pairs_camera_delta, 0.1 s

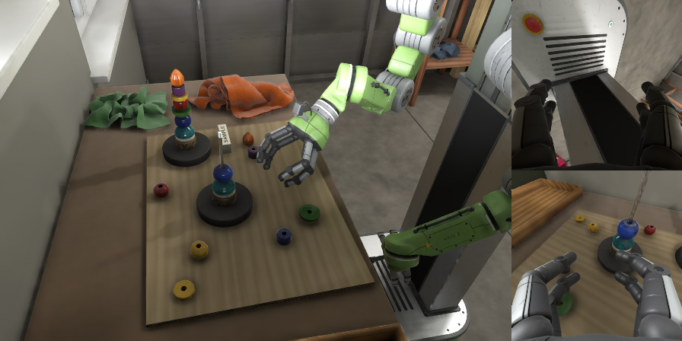R 43 -2 855, -65 76 -2, -62 -52 59, 56, tips 18 -37 146, 18 36 147, -18 36 147, -18 -35 147. L 419 265 1185, 24 28 93, -18 -93 33, 126, tips 18 74 147, 18 -74 147, -18 -74 147, -18 74 147. Base. Camera 1489, 0 -75 -66

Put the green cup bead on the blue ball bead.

R: position x=+42 y=+22 z=-2 rotation rx=+0.8 ry=-0.6 rz=-1.3 grip=+3 thumb thumb_x=+0 thumb_y=-1 thumb_z=+0 index index_x=+0 index_y=+1 index_z=+0 middle middle_x=+0 middle_y=+1 middle_z=+0 ring ring_x=+0 ring_y=-1 ring_z=+0 | L: position x=+0 y=+0 z=+0 | base forward=+0 left=+0 turn_left=+0.0
